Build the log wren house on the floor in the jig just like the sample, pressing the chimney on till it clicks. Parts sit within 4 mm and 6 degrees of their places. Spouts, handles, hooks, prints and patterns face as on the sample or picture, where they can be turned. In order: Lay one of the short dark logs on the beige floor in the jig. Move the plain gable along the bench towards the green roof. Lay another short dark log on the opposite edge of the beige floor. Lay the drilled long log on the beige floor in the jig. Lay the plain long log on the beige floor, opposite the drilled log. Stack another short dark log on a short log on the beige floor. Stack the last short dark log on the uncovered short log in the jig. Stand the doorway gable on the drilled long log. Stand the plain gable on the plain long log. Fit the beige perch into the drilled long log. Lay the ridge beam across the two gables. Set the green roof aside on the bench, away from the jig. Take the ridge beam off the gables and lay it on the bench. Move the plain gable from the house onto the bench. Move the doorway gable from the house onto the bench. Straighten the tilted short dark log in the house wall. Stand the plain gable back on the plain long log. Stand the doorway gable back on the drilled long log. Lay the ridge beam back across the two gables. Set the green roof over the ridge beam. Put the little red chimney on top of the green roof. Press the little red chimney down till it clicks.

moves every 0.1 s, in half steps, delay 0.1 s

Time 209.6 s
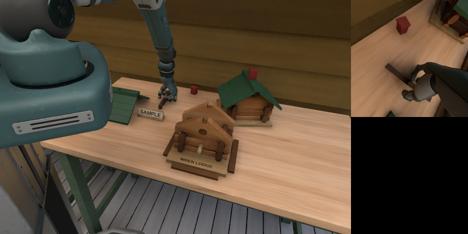C536 R489641478443580520575560473003t516536624i523569599m505540564e476514419

Rt501514496
Rt500512496
Rt501508496
Rt501505497
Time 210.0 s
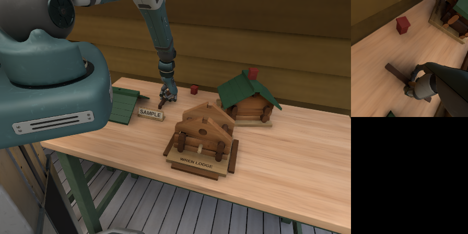C536 R489641478443580520575560473000t517549621i523569599m505540564e476513419

Rt501502498
Rt501501498
hold
hold
hold
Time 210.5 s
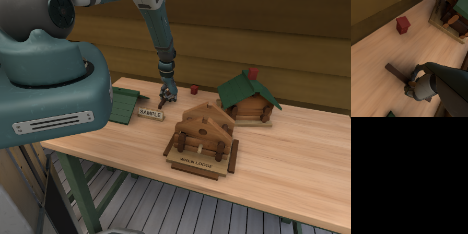C536 R489641478443580520575560473000t518549619i523569598m505540564e476514419

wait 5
Rt503511495
hold
hold
hold
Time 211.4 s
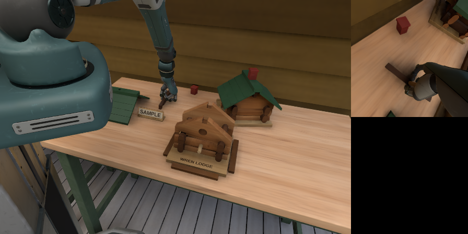C536 R489641478443580520575560473000t518551619i523570598m505540564e476513419

Rt502508496
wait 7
R502492498
R504482492500502500500
R511466478
R520452459
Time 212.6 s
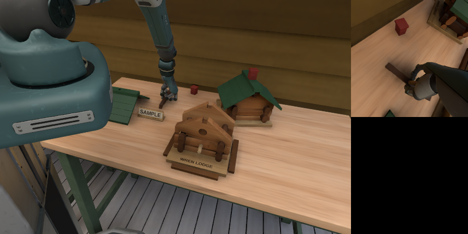C536 R489639477444580521575560472000t519552619i523570598m505540564e476512419

R529444439
R535442425500502500500
R540442416
R540444414
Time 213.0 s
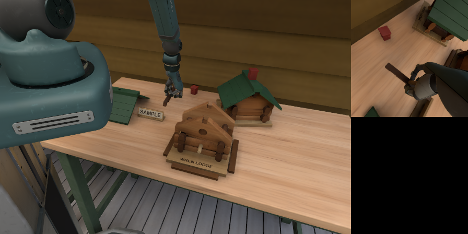C536 R496627464444580522575560472000t519552619i523570598m505540564e480497414

R540446412498502500500
R542446414
R542446414498502500500
R540446414
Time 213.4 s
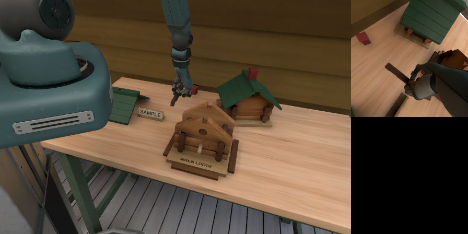C536 R504616446444580523574560471000t519552619i523570598m505540564e486482404

R540446412498502500500
R542446414
R542448414500502500500
R542452412
